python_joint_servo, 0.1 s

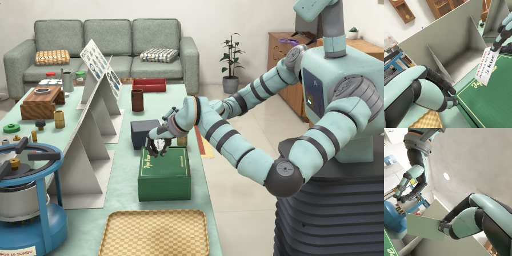R joints 49 35 -48 111 -14 -47 79, 584 1 965, 77 35 -53, 42 34 84, 0, tips 13 34 104, 14 43 105, 5 38 53. L joints 57 44 -30 102 74 -83 69, 599 117 936, 4 -32 -95, -98 19 -10, 4, tips 13 -31 105, 18 -48 105, 3 -48 105. Torso joints 198. Base. Camera 591 1327 1468, -7 -93 -35, -100 7 0
right.servo_j([0.861, 0.604, -0.834, 1.943, -0.252, -0.821, 1.376])
right.gripper.move(0.000)
right.move_thumb(0.013, 0.034, 0.104)
right.move_index(0.014, 0.043, 0.105)
right.move_middle(0.005, 0.038, 0.053)
left.servo_j([1.001, 0.766, -0.522, 1.774, 1.290, -1.456, 1.198])
left.gripper.move(0.004)
left.move_thumb(0.013, -0.031, 0.105)
left.move_index(0.018, -0.048, 0.105)
left.move_middle(0.003, -0.048, 0.105)
torso.move(0.198)
base.move(0.000, 0.000, 0.000)

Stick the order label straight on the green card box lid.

right.servo_j([0.862, 0.605, -0.836, 1.945, -0.249, -0.822, 1.377])
right.move_thumb(0.018, 0.045, 0.099)
right.move_index(0.015, 0.035, 0.102)
left.servo_j([1.001, 0.766, -0.521, 1.774, 1.290, -1.455, 1.197])
left.move_index(0.017, -0.048, 0.105)
left.move_middle(0.003, -0.047, 0.105)
